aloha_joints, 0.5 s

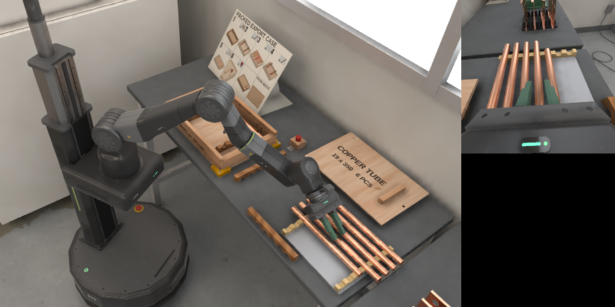R joints -11 66 59 -79 31 -79, 888 38 51, 73 -37 -58, -45 -89 0, 25. Torso joints 428. Base. Camera 947 -870 1225, -31 64 -70, 89 46 3
[-0.197, 1.151, 1.034, -1.372, 0.537, -1.375, 0.23, 0.428, 0.000, 0.000, 0.000]

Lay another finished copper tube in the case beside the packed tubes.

[-0.187, 1.191, 1.013, -1.407, 0.525, -1.343, 0.23, 0.428, 0.000, 0.000, 0.000]
